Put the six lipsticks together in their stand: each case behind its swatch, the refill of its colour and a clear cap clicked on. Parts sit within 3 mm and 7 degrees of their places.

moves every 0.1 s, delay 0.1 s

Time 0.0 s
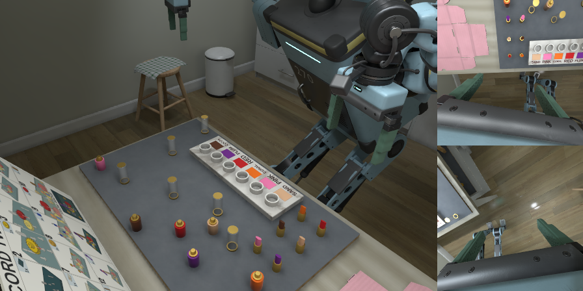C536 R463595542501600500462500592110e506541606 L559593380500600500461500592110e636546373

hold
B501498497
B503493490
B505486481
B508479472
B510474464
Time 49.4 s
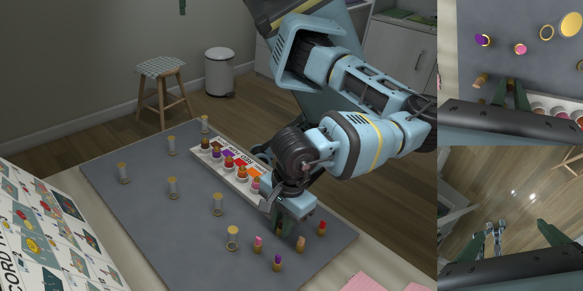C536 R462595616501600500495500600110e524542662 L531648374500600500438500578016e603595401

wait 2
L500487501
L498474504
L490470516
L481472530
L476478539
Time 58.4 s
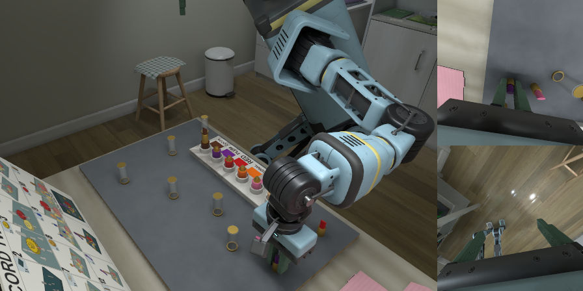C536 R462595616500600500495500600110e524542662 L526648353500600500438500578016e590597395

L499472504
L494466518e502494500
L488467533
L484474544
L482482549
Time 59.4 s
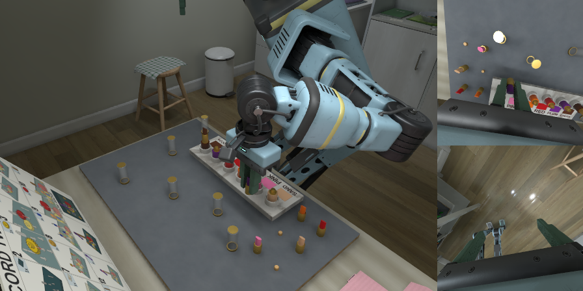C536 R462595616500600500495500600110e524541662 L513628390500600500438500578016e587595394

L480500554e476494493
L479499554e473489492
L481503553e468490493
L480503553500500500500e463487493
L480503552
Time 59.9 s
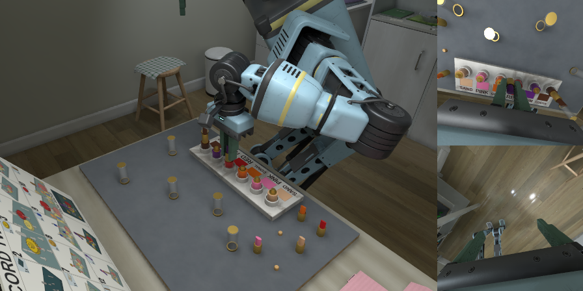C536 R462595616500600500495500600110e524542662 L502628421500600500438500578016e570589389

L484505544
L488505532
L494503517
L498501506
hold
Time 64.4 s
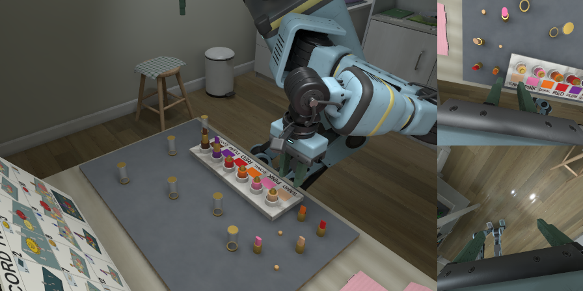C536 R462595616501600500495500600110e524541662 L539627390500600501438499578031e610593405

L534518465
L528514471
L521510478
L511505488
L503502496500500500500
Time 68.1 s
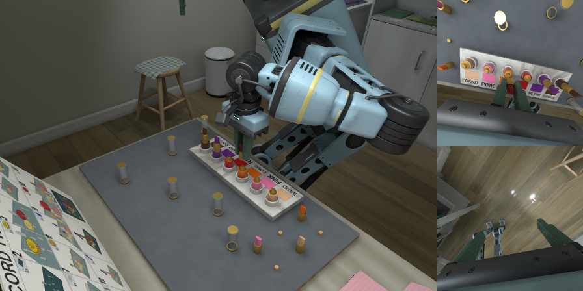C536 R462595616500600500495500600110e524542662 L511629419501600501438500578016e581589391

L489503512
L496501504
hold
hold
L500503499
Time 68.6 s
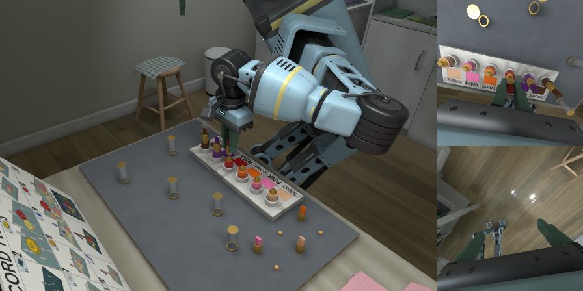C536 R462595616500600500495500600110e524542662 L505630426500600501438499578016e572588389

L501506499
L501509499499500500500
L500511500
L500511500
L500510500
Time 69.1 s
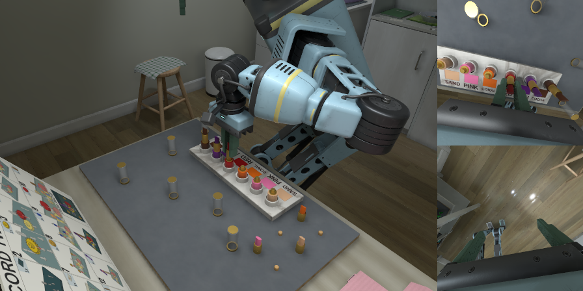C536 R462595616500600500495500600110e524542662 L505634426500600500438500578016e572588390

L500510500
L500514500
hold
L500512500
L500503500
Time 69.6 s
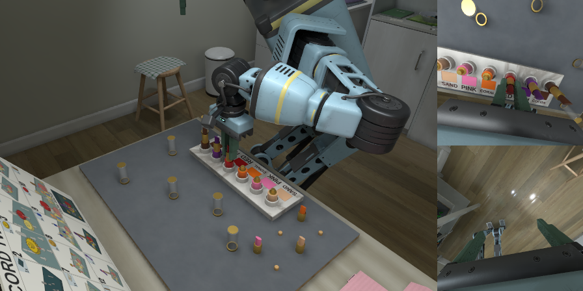C536 R462595617500600500495500600110e524542662 L505635426499600500438500578016e573588390

L500495500
L500493500
hold
L501498500
hold
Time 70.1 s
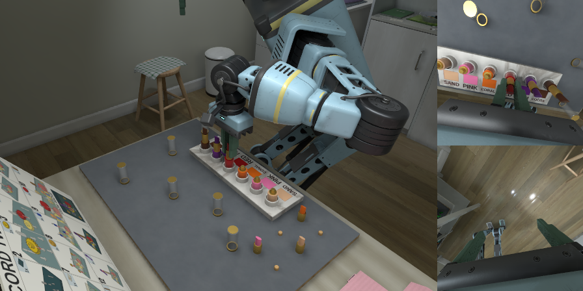C536 R462595616500600500495500600110e524542662 L505634426500600500438500578016e572588390

hold
hold
L500504500
L500507500500500500515
L500506500
hold
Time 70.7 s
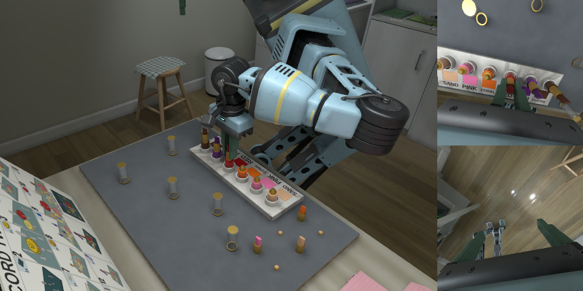C536 R462595616500600500495500600110e524542662 L505635426500600500438500578027e573588390

hold
L500498500
L500487500
L500474499
L501462498
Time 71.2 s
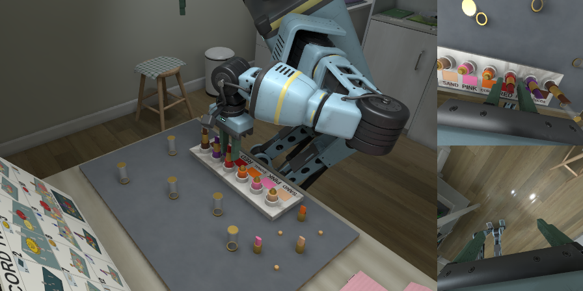C536 R462595616500600500495500600110e524542662 L505634426500600500438500578031e572588390

L505458495
L517468484
L529484472
L535499466501500500500
L535508466e548511515
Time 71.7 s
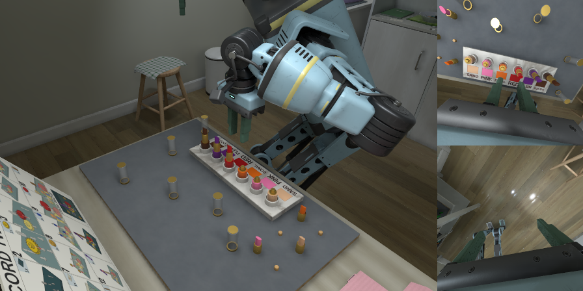C536 R462595616501600500495500600110e524542662 L511617419500600500438500578031e578590391

L534514467e549501518
L534516467e547497522
L534518467
L533520467
L532522469
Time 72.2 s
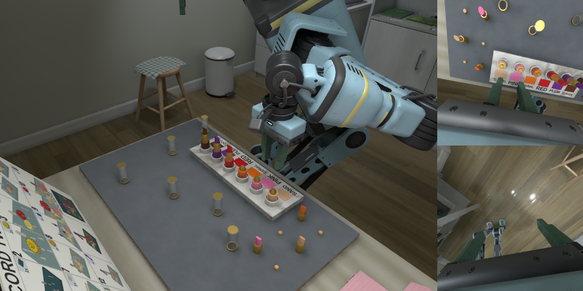C536 R462595616500600500495500600110e524541662 L529623400500600501438499578031e603593400

L531522470
L526520475
L519515482
L509508491
L503503497
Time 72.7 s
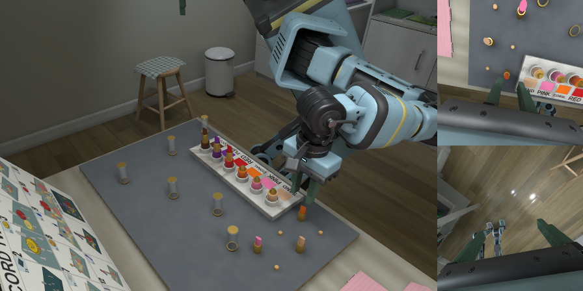C536 R462595616500600500495500600110e524541662 L544634386500600500438499579031e615597410

hold
hold
L500515500
L499529500
L499530500
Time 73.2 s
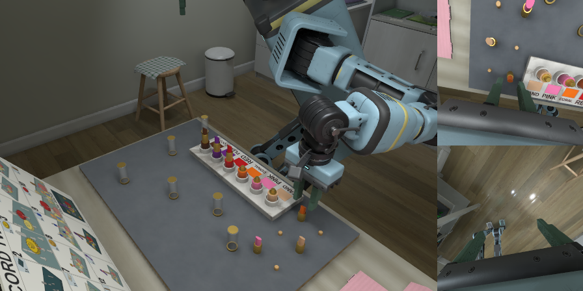C536 R462595616500600500495500600110e524541662 L545639385500600500438500578031e616598411

L500522500e501502502
L501513500e501498501
L500507500
hold
hold
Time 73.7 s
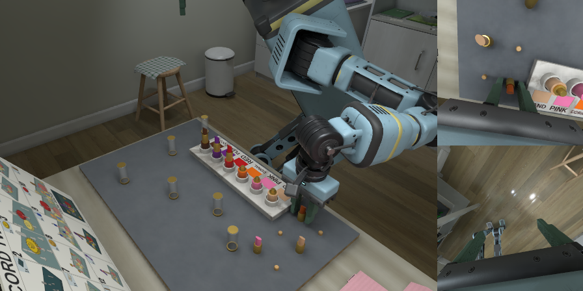C536 R462595616501600500495500600110e524542662 L545647385500600500438500578031e617599412

L500500500500500500469
hold
hold
hold
hold
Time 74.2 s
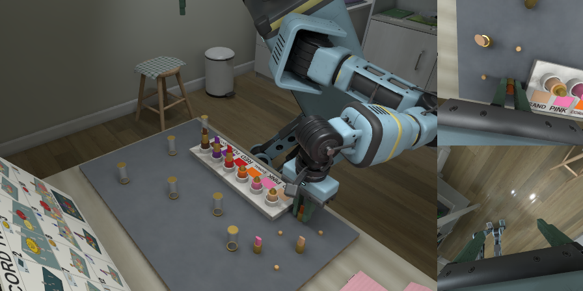C536 R462595616500600500495500600110e524542662 L545647385500600500438500578016e617599412

hold
L500487500
L498474502
L490467510
L481466518
L472470525
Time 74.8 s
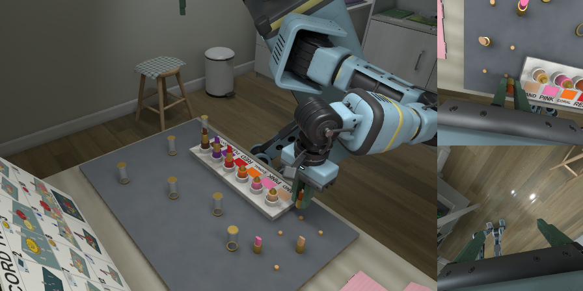C536 R462595616500600500495500600110e524542662 L542637388500600500438500578016e615598410

L467477529
L465484532
L464490533
L463495534
L463500533
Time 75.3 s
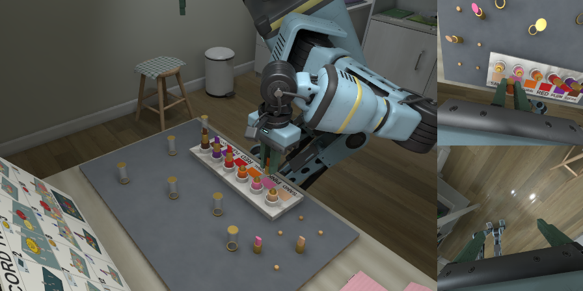C536 R462595616500600500495500600110e524542662 L522627406500600500438500578016e596593397

L470506527500500500500e467488485
L479509519
L490507510
hold
L500500500
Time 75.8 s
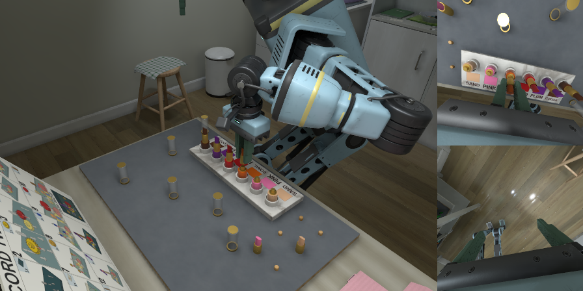C536 R462595616500600500495500600110e524542662 L513630415500600501438500578016e585590392

hold
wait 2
L499503500
L499507499
L499510499
L500511500
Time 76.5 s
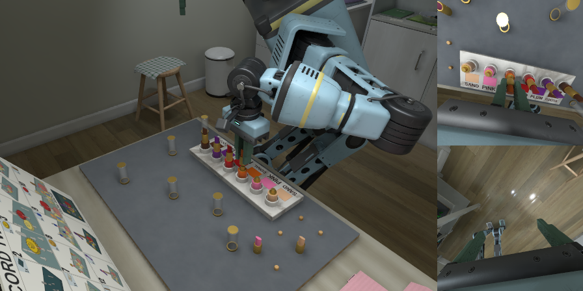C536 R462595616500600500495500600110e524542662 L512631415500600501438500578016e585590392

L500511500
L500510500
L500510500
L500514500
hold
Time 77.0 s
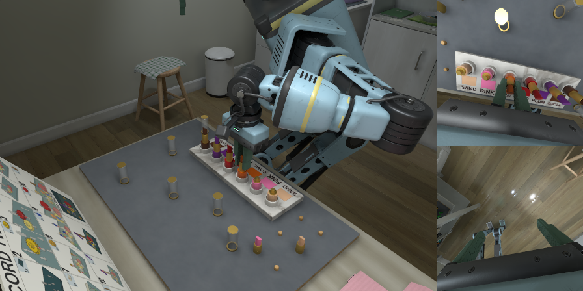C536 R462595617500600500495500600110e524542662 L512635415500600500438500578016e586590393

hold
L500503500
L500495500
L500493500
hold
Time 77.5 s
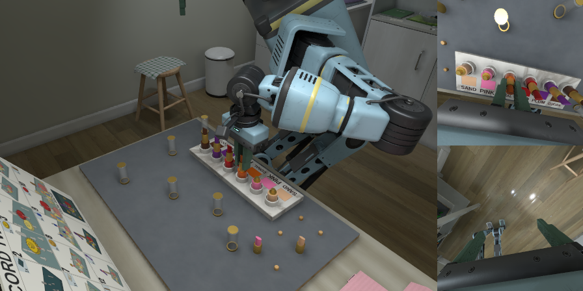C536 R462595616501600500495500600110e524542662 L512635415500600501438500579016e585590393

hold
hold
L500504499
L500508500500500500515
hold
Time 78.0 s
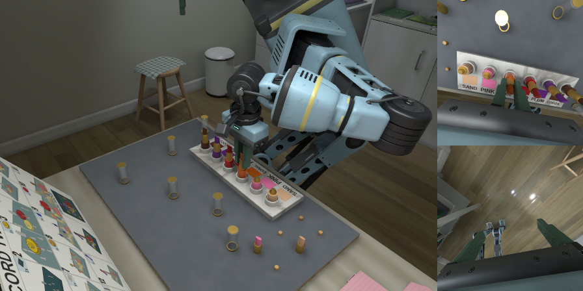C536 R462595616500600500495500600110e524542662 L512634415500600501438500578016e585590393

L500502500
hold
L500498500
L500487500
L500475500
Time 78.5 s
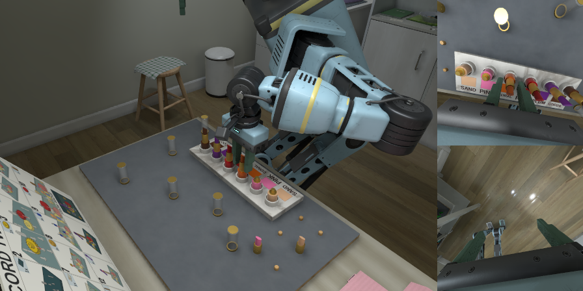C536 R462595616500600500495500600110e524542662 L512635415500600501438500578031e585590393

L500463499
L500457496
L502462483e494495497
L504474468
L505492458
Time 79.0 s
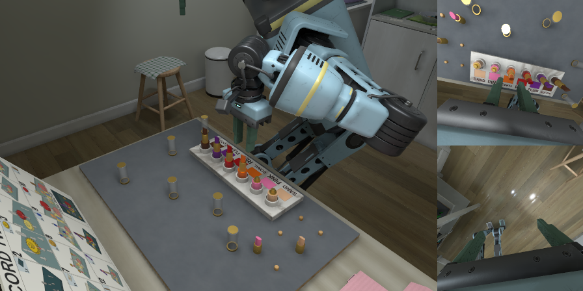C536 R462595616501600500495500600110e524542662 L512617412500600500438500578031e582590392

L505507454
L505517454
L505522456
L505524457
L505525457e506498502
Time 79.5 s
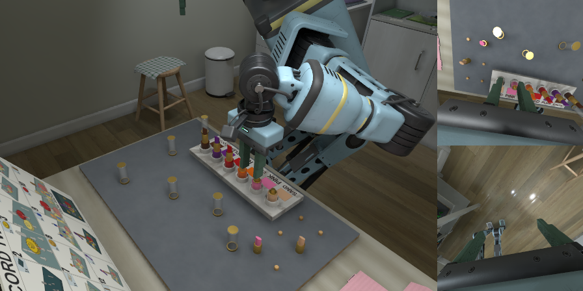C536 R462595616500600500495500600110e524542662 L515622386500600501438500578031e588592393

L505526457
L504525458
L503521465
L502515474
L501508486
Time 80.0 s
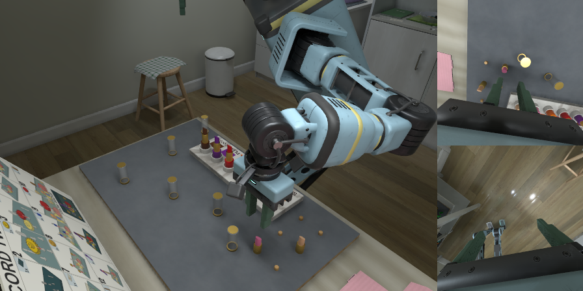C536 R462595616500600500495500600110e524541662 L517633367500600501438499578031e588591393

L501502495
L500500499
hold
hold
hold
L499515501
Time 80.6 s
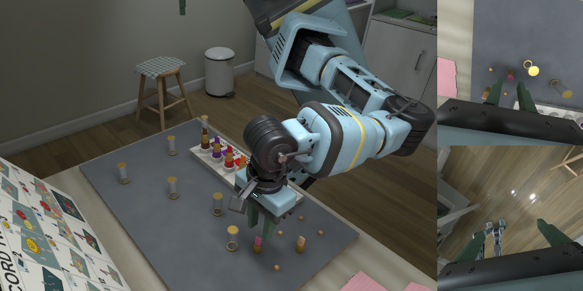C536 R462595616500600500495500600110e524541662 L517635363500600500438500578031e587591393

L499530501
L500531501
L501522500
L501513500
L500506500e499505500
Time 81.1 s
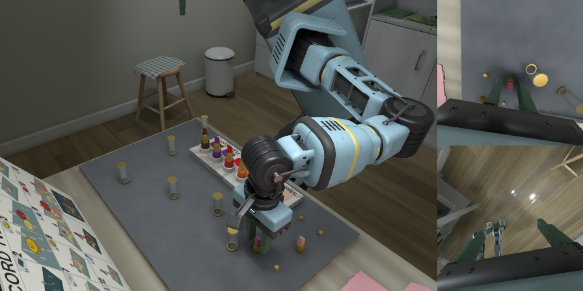C536 R462595616500600500495500600110e524541662 L517646364500600500438500579031e588592394

L500503500
hold
hold
L500499500500500500469
hold
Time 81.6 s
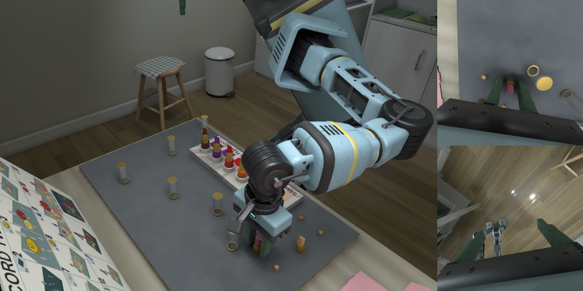C536 R462595616500600500495500600110e524542662 L517648364500600500438500578031e588594394

hold
hold
hold
hold
L500489501
L500477503
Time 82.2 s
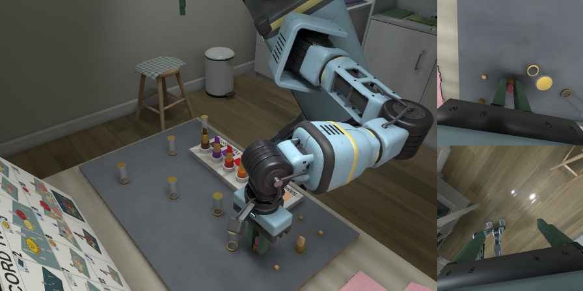C536 R462595616500600500495500600110e524542662 L517647364500600500438500578016e588594394

L501471514
L502471527
L502475537
L503481541
L503486544e510501504
